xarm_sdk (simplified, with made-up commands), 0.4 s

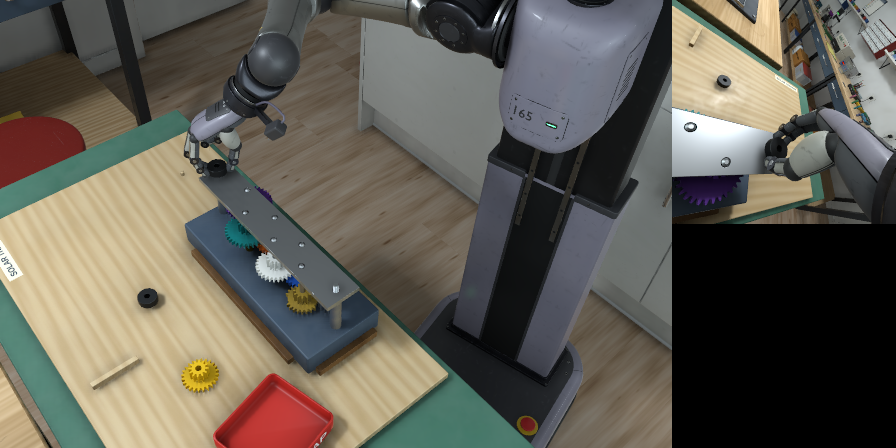R 413 -368 1012, 0 0 -100, 66 -75 -1, 23, tips 12 21 104, 20 56 105, 5 58 105, -8 34 48. Base. Camera 928 239 1730, -54 -40 -74, -60 80 1
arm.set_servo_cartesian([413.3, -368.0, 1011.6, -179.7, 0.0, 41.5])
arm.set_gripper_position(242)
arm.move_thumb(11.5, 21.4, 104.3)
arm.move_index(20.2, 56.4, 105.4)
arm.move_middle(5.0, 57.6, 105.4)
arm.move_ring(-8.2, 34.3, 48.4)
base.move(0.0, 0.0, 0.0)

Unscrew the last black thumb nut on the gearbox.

arm.set_servo_cartesian([411.5, -368.6, 1011.4, -179.7, 0.2, 95.9])
arm.set_gripper_position(83)
arm.move_thumb(13.9, 33.9, 101.3)
arm.move_index(19.1, 49.2, 103.7)
arm.move_middle(5.0, 50.6, 103.4)
arm.move_ring(-8.2, 35.1, 47.7)
base.move(0.0, 0.1, 0.0)
